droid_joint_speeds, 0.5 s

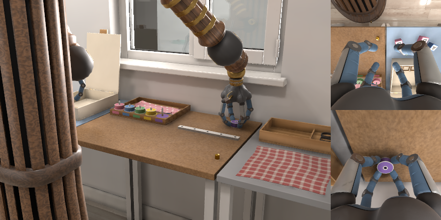R joints 43 45 -76 62 41 -73 -27, 771 -343 22, 12 -1 -99, 70 71 8, 46, tips 0 -35 180, 34 0 179, 0 31 179, -33 0 179. L joints -92 41 130 136 -32 -104 -100, 359 286 150, 0 0 -100, -71 70 0, 70, tips 0 45 179, 45 0 178, 0 -45 179, -45 0 179. Torso joints 502. Base. Camera -699 -825 560, 82 48 -30, 50 -87 0

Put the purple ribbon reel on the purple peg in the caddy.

[0.13, 0.02, 0.01, 0.33, -0.02, -0.26, 0.08, 0.86, 0.000, 0.019, -0.010, -0.032, 0.000, -0.014, 0.000, -0.032, -0.016, 0.031, 0.000, -0.015, -0.01, 0.00, 0.01, 0.01, 0.01, 0.00, -0.01, 0.64, 0.000, 0.000, 0.000, 0.000, 0.000, 0.000, 0.000, 0.000, 0.000, 0.000, 0.000, 0.000, 0.001, 0.000, 0.000, 0.000]
